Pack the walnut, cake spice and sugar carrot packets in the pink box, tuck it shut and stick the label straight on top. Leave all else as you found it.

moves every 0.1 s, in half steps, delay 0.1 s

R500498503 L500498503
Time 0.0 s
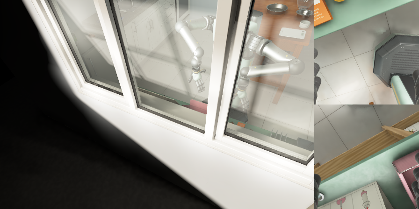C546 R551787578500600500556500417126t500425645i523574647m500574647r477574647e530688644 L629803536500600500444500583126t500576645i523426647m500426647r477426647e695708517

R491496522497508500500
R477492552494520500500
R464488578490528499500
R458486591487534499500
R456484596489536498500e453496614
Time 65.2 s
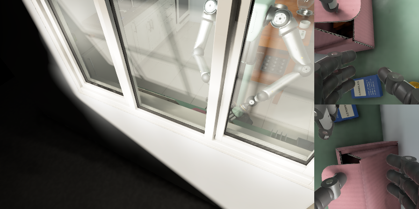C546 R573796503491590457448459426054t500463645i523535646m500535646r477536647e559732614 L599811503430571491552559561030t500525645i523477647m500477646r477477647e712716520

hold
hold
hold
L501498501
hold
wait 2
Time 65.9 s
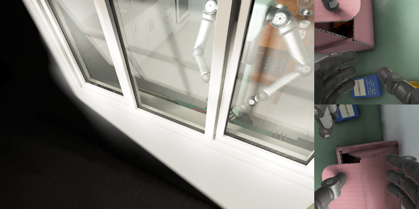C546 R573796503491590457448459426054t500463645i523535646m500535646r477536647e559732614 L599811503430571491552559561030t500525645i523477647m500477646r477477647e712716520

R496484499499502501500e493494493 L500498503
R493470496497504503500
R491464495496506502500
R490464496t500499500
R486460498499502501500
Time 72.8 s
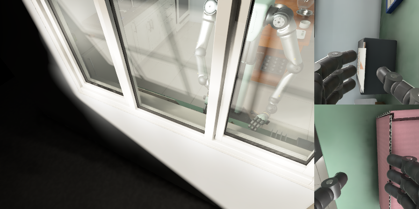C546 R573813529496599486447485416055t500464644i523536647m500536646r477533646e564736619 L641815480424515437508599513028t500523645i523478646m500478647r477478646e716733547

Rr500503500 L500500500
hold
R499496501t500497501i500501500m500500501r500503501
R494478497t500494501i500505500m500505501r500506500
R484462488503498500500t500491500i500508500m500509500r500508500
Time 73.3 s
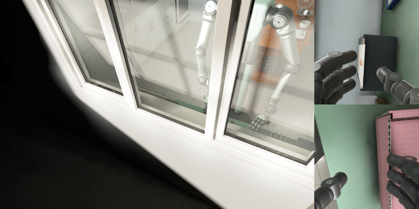C546 R573813530496599486448486416056t500462645i523536647m500536647r477536647e564736620 L642815480425513435507599512028t500524645i523478646m500478647r477478646e714734549

R466468466506498500500t500489500i500511500m500511500r500510500
R446484446506500500500t500488500i500511500m500511500r500511500
R436494439507500498500t500488500i500512500m500511500r500512500e475444415
R438496444507500498500t500488500i500511500m500511500r500512500e475436415
R448492450506500500500t500487500i500511500m500511500r500512500
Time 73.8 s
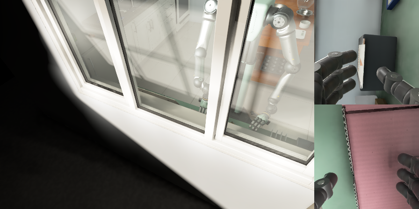C546 R561808517497600491448491415087t500447645i523552647m500552647r477552647e562729606 L642815480425514435507599512028t500524645i523478646m500478647r477478646e714734549

R461494465504500501500t500488500i500511500m500511500r500511500
R479496484t500487500i500511500m500511500r500511500
Rt500489500i500509500m500511499r500509500
Rt500491500i500507500m500509499r500507500
Rt500496501i500506500r500506500
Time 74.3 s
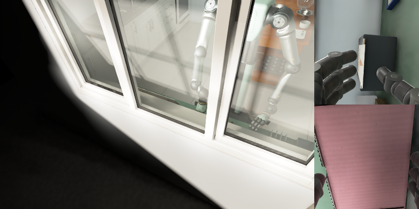C546 R554807511497600494448493415122t500430645i523569647m500570647r477569647e560719594 L642815480425513435507599512028t500524645i523478646m500478647r477478646e714734549

R500498503t500496500
Rt500493497i500509496m500508497r500510496
Rt500488494i500512494m500510496r500511494
Rt500488494m500509496
Rm500506497r500505497
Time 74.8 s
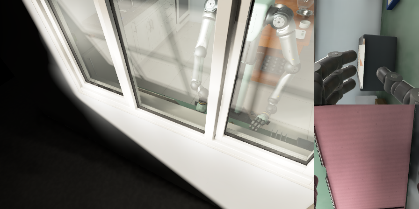C546 R554807511496600494448493415126t500419642i523582643m500581643r477582643e560719594 L642815480425513435507599512028t500524645i523478646m500478647r477478646e714734549

Ri500502499
hold
Rt500499499
hold
Rt500500499
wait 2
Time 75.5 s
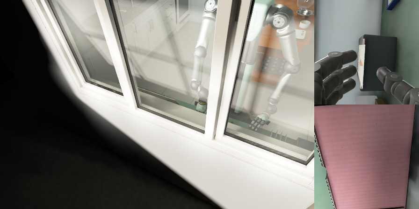C546 R554807511496600494448493415126t500413639i523585641m500585641r477585641e560719594 L642815480425513435507599512028t500524645i523478646m500478647r477478646e714734549

R496518499501500493500
R491538495501500487500
R493540496501500490500
R499530501
R506520514499500499500
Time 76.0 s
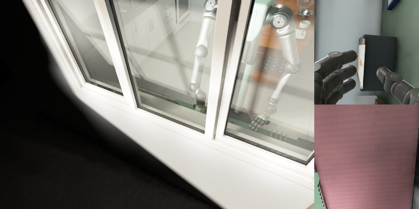C546 R553814510503600495448498415126t500413638i523585641m500585641r477585641e562713587 L642815480425513435507599512028t500524645i523478646m500478647r477478646e714734549

R513512525
R517504535
R520500537
R520500537r500500501
R520498534
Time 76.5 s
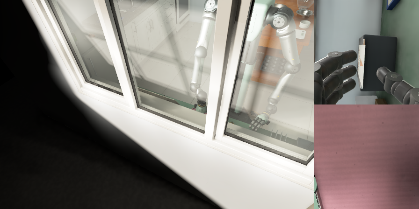C546 R557817515503600495448497415126t500413638i523586641m500586641r477586641e561720595 L642815480425513435507599512028t500524645i523478646m500478647r477478646e714734549

R520498534
R519496533
R513484525r500501499
R505470513r500504496
R503460506r500500499
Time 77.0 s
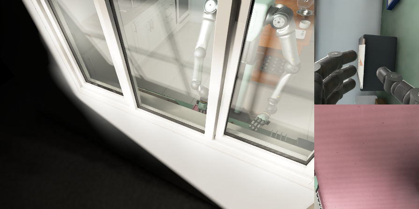C546 R561816523503600495448497415126t500413638i523586641m500586641r477586641e561728606 L642815480425513435507599512028t500524645i523478646m500478647r477478646e714734549

R502456504r500498500e501500496
R502470504t500500501r500498502e500498494
R500488503r500499501
hold
hold
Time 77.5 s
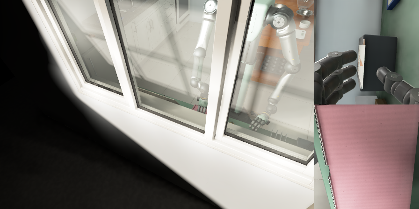C546 R562808524503600495448497415126t500412638i523586641m500586641r477587641e562729606 L642815480425513435507599512028t500524645i523478646m500478647r477478646e714734549

Rt500501500 L491498486
L482496470
L477496466
L482498470
L488498484
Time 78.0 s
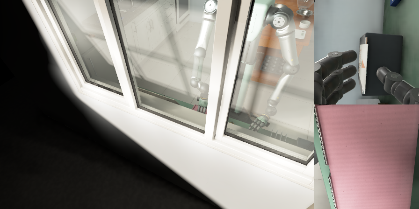C546 R562808524503600495448497415126t500414639i523586641m500586641r477586641e562729606 L638815474425513436507599512028t500524645i523478646m500478647r477478646e710735547

hold
hold
hold
Lt500490500i500508500m500508500r500508500
Lt500484497m500513496
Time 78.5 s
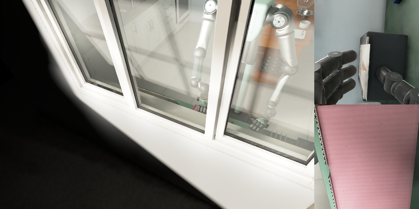C546 R562808524503600495448497415126t500414639i523586641m500586641r477586641e562729606 L637815472425513436507599512028t500524645i523478646m500478647r477478646e708735546

Lt500483497i500506500m500513496r500506500
Lt500484496m500513495
Lm500510496
Lt500491496m500510496
Lt500488494m500511496
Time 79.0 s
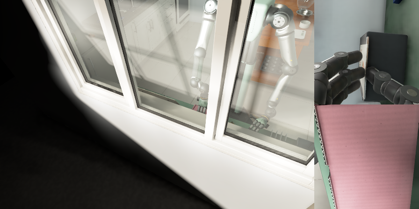C546 R562808524503600495448497415126t500414639i523586641m500586641r477586641e562729606 L637815472425513436507599512000t500506643i523485646m500491644r477485646e708735546

Lt500485493
Lt500482491
Lt500482491
Lt500482490
Lt500484490
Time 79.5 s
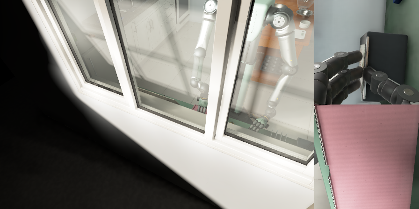C546 R562808524503600495448497415126t500414639i523586641m500586641r477586641e562729606 L637815472425513436507599512000t500502642i523485646m500489645r477485646e708735546

R497496506t500512506i500487506m500486506r500486506 L503496506
R481482518496496499500t500516506i500483506m500483506r500483506 L511488524
R463470534489492498500t500517505i500482504m500482504r500482504 L522476544
R449470551480482498500t500515502i500486501m500487501r500487501 L523452561t500501498e573464494
R438478562473474497500t500511500i500489500m500489500r500489500 L510432569t500503498
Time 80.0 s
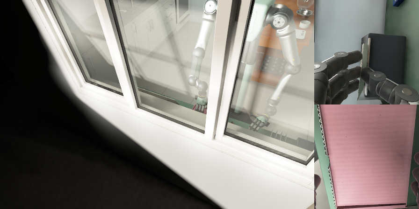C546 R558805527504599491450494413124t500427644i523569647m500569647r477569647e560731611 L639813476425514435507599513000t500500641i523485646m500488645r477485646e715733547

R430482569467472497500t500507500i500490500m500490500r500490500 L485428570499502501500t500504498
R434484567466472499500t500505500i500490500m500489500r500489500 L454436566
R432482566465472500500t500504500i500489500m500489500r500489500 L426454557501502501500t500496498
R436484561467474500500t500505500i500489500m500489500r500489500 L409474550503502503500t500491498
R447488552472480501500t500507499i500489500m500489500r500489500 L400482547503502506500e460528502
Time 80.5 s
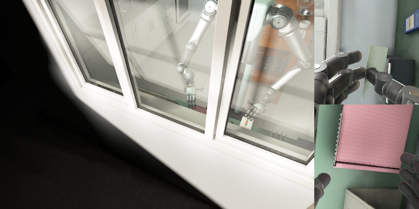C546 R541799544511593464473468409095t500439646i523552647m500552647r477552647e548735643 L632796494425514436507599513000t500507641i523485646m500494644r477485646e728724544

R461490540479486502500t500510499i500489500m500489500r500489500 L399484546504502504500
R480494522487492502500t500511499i500488500m500488500r500488500 L400484544504502501500
R493498507t500511500i500488500m500488500r500488500 L402486546504504501500
Rt500511500i500488500m500488500r500488500 L402488549503502503500
Rt500511500i500488500m500488500r500488500 L403492550503502503500
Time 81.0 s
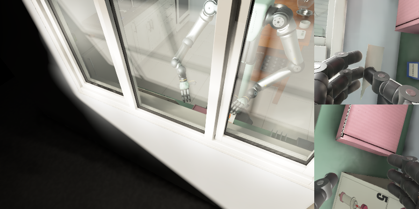C546 R532797552515586451485453413066t500451645i523535647m500535647r477535647e544733658 L605792506423514438505598517000t500505642i523485646m500491645r477485646e716732547

R501498501t500510500i500488500m500488500r500488500 L402494554e428532523
Rt500511500i500488500m500488500r500488500 L405498554e422528526
Rt500511500i500493500m500493500r500493500 L405502557e418528537
Rt500512500i500495500m500495500r500495500 L408504557e417524541
Rt500512500i500496500m500496500r500496500 L423504549e428518537
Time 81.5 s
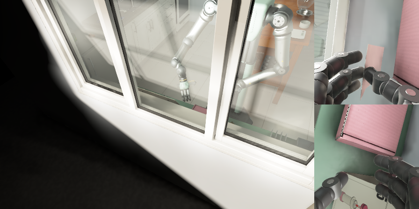C546 R532797552515586451484454413034t500466645i523518647m500518647r477518647e544733658 L578791520422514439504598518000t500505642i523485646m500491645r477485646e696741555

Rt500512500 L444502538e445510528
Rt500509500i500499500m500499500r500499500 L470500521
Rt500505498i500496499m500496499r500496499 L492498506
Rt500501500i500499500m500499500r500499500 L503500500
Rt500503500 L504500501501500501500
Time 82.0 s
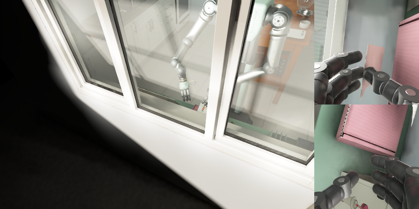C546 R532797552515586451484454413016t500480645i523514647m500514647r477514647e544733658 L564792528422514439504598518000t500505642i523485646m500491645r477485646e684744562

Rt500504499i500498499m500498499r500498499
Rt500511496i500495498m500495498r500495498
Rt500501500i500501500m500501500r500501500
Rt500501500i500501500m500501500r500501500 L503498500
R504498498t500497502i500503501m500503501r500503501 L504498498
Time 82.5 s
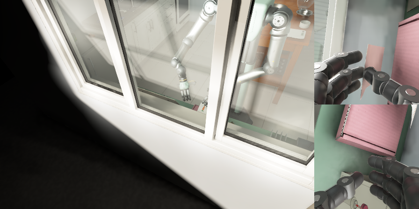C546 R532797552515586451484454413006t500487643i523511645m500511645r477511645e544733658 L564792528422514439503598518000t500505642i523485646m500491645r477485646e684744562

Rr500502501
R504498498 L504498498
hold
hold
hold
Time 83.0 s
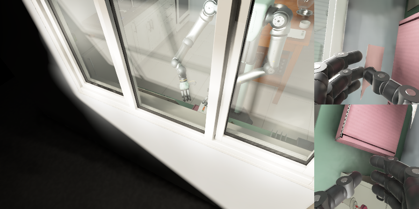C546 R532797551515586451484454413011t500484645i523513646m500513646r477514647e544733657 L565792528422514439503598518000t500505642i523485646m500491645r477485646e684744561

L503518503503498497500
L504536504507496495500
L506536505510498495500
L506526505511500494500
L506520505514500491500
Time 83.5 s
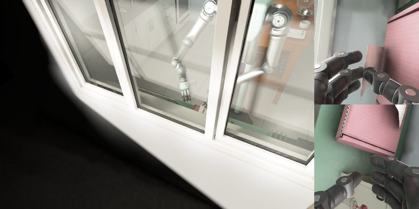C546 R532797551515586451484454413011t500484645i523513646m500513646r477514647e544733657 L565799529424520438506597523000t500505642i523485646m500491645r477485646e683744564

L506518505517500491500
L504516504517502491500
L504514504514502491500
L504508501508500494500
L503502503
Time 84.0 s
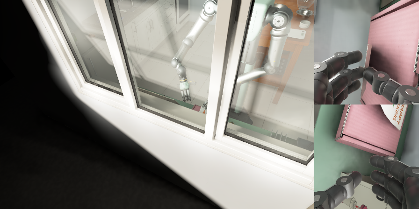C546 R532797551515586451484454413011t500484645i523513646m500513646r477514647e544733657 L566804530425534443515592536000t500505642i523485646m500491645r477485646e686744562

hold
hold
R518504471
R534510439
R544514419
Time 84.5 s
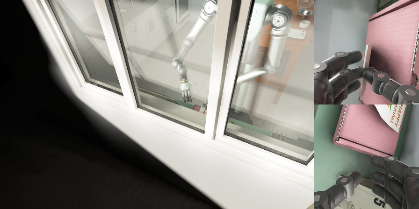C546 R534798547515586451484453413011t500484645i523513646m500513646r477514647e545733655 L566804530426535443515592537000t500505642i523485646m500491645r477485646e686744562

R548516411
R551518408
R548516411
R547514413
R547516416
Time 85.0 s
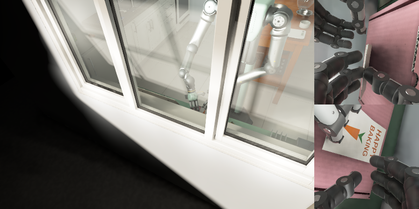C546 R547803523515586452484454413011t500484645i523513646m500513646r477514647e550735635 L566804530426535443515592537000t500505642i523485646m500491645r477485646e686744562

R538520432
R524524459
R512522484
R506520497
R501510501
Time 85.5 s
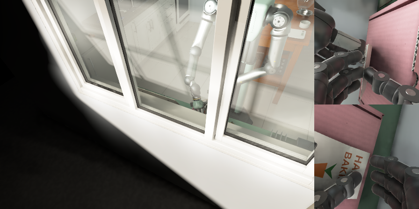C546 R554809510515586452484454413011t500485644i523513646m500513646r477514647e555733620 L566804530426535443515592537000t500505642i523485646m500491645r477485646e686744562

hold
hold
Rt500497502
hold
R500502503t500496502
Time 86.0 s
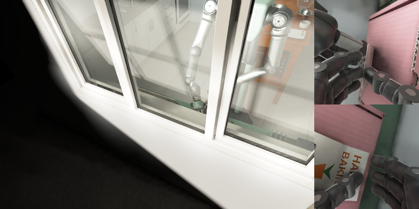C546 R554810510515586451484454413009t500487644i523513646m500513646r477514647e555733620 L566804530426535443515592537000t500505642i523485646m500491645r477485646e686744562

Rt500495502
hold
Rt500494503
hold
Rt500494503
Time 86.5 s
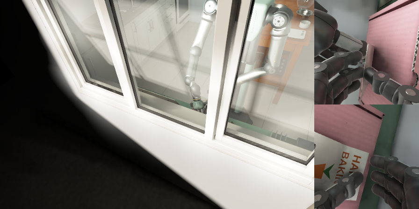C546 R554810510515586451484453413009t500486644i523513646m500513646r477514647e555733620 L566804530426535443515592537000t500505642i523485646m500491645r477485646e686744562

Rt500493502
Rt500493502 L502500507
L503502511500498500500
L503500511
Rt500493503 L503498508500498500500
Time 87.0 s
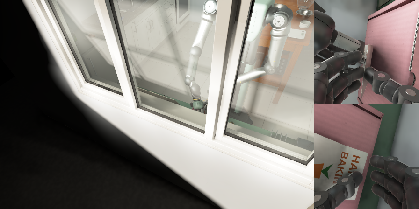C546 R554810509515586451484453413010t500485645i523513646m500513646r477514647e555733620 L566805531426535442515592537000t500505642i523485646m500492645r477485646e685744563

hold
Rt500493503
Lt500495497m500508496
Rt500492502 Lt500498499m500503499
Lt500501500m500499500
Lt500502500i500499500m500498500r500499500
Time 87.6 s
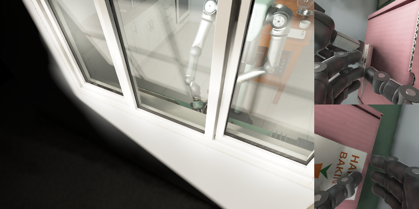C546 R554809509515586451484453413011t500485645i523513646m500513646r477514647e555733620 L567805531427535442514592537000t500505643i523485646m500491645r477485646e685744564

L502498504i500498500r500498500
hold
Lt500502500i500496500m500497500r500496500
Lt500510501i500493500m500493501r500493500
Lt500515501i500494500m500492501r500494500
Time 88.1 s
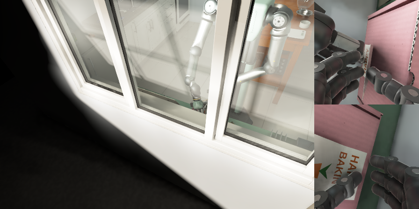C546 R554809509515586451484453413011t500485645i523513646m500513646r477514647e555733620 L567805531427535442514592537003t500509643i523482646m500488645r477482646e685744564

Lt500516501i500497500m500494501r500497500
Rt500492503 Lt500514501i500501500r500500501
Lt500510501m500498501r500502500
Li500502500
L506500508
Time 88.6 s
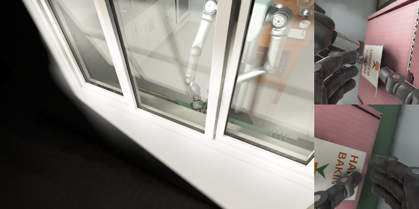C546 R554809509515586451484453413011t500484645i523513646m500513646r477514647e555733620 L567804531427535442515592537028t500527645i523479646m500481646r477479647e685744564

L512500516t500501501
L517502526t500498500
L523504537t500496500e513500509
Rt500493502 L528504544t500495499
L533508547500500497500t500494499
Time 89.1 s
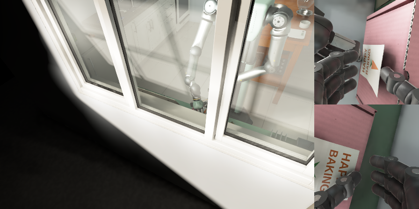C546 R554809510515586451484454413012t500483645i523513646m500513646r477514647e555733620 L570805537427535442514592537029t500527646i523480646m500480647r477479647e687744566

L542524546495496490500t500495499
L549542542492492485500t500495499
L543560521494494486500
R500508506t500494502 L535568497
R511508518 L516552477
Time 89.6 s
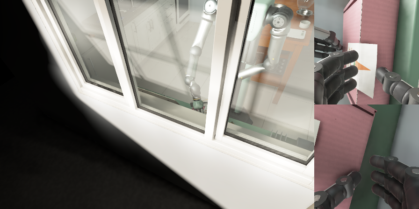C546 R554809510515586451484453413012t500484645i523513646m500513646r477514647e555733619 L581816545432539437522592534023t500521644i523480646m500480647r477479647e689745575

R519508533 L500530473t500499500
R526508543t500494502 L496512480t500501500
R526508543 L497502494501500499500
R526508543 Lt500501501
R526506543 Lr500499501
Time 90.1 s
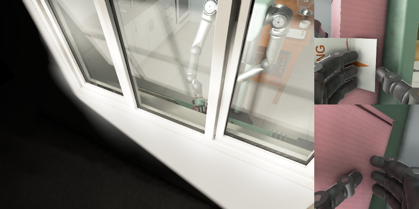C546 R558810517514586451484453413010t500485645i523513646m500513646r477514647e557736628 L582822541433540437522591534023t500521645i523480646m500480647r477481646e686745575

R526506543
R526508543
R526508543
R525506538 Lt500499499r500498501
R517506526
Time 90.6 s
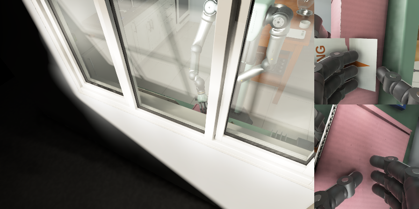C546 R565810527514586451484453413010t500485645i523513646m500513646r477514647e559739639 L582822541433540437522591534024t500522645i523480646m500480647r477481646e686745575

Lr500497502
Rt500492502
hold
Lt500492500i500506500m500508500r500502500
Lt500484497m500513496r500506500
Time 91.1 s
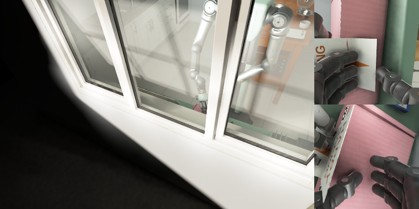C546 R566810529515586451484453413010t500485644i523513646m500513646r477514647e560740642 L582822541433540437522591534023t500522645i523480646m500480647r477481647e686745575

Lt500484497m500513495r500508500
Lt500483496m500513495r500506500
Lt500483495m500513494r500501500
Lt500483494m500513494r500498500
Lt500483493
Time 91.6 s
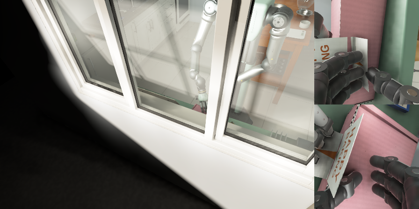C546 R566810529515586451484453413011t500485644i523513646m500513646r477514647e560740642 L582822542433540438522591534000t500507643i523486646m500489644r477488647e686745575

Rt500492503 Lt500482491
hold
hold
L503500506t500499497
L509496514t500500496i500503500
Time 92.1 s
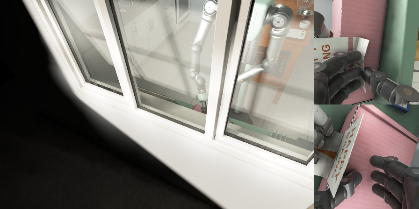C546 R566810529515586451485453413011t500485645i523513646m500513646r477514647e560740641 L582821542433539437521592534000t500502642i523484647m500487644r477486647e686745575

Rt500493503 L515496522t500501496e511500502
L515492522t500499496i500501500e510500501
L511494515t500495497i500499500
Lt500491498
Rt500493502
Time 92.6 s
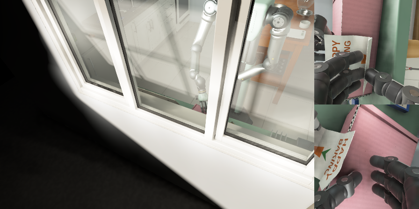C546 R566810529515586451484453413011t500485645i523513646m500513646r477514647e560740642 L585820546433540438522591534000t500506640i523486647m500492643r477486647e689745575

hold
hold
hold
L499500501
hold
